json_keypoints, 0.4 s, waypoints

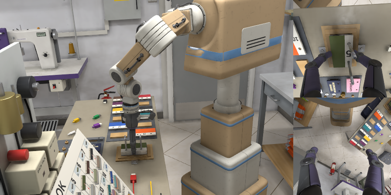R 283 30 527, 0 0 -100, 0 100 0, 126, tips 0 -74 146, 0 74 147. L 15 532 33, 0 1 -100, -81 58 1, 50, tips 0 33 146, 0 -33 146. Base. Camera -804 1058 623, 75 -55 -38, -61 -79 -6
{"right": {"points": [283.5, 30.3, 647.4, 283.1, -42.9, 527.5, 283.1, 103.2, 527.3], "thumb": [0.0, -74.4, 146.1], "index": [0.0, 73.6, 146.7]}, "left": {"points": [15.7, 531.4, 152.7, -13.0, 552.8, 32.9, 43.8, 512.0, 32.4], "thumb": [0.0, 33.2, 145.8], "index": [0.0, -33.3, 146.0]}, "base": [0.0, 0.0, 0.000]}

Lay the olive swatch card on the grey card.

{"right": {"points": [282.5, 30.3, 647.6, 282.3, -42.7, 527.6, 282.2, 103.4, 527.6]}, "left": {"points": [15.7, 532.7, 153.0, -13.8, 553.6, 33.0, 45.0, 512.1, 32.9], "thumb": [0.0, 35.3, 145.8], "index": [0.0, -35.4, 146.1]}, "base": [0.5, 0.4, 0.000]}
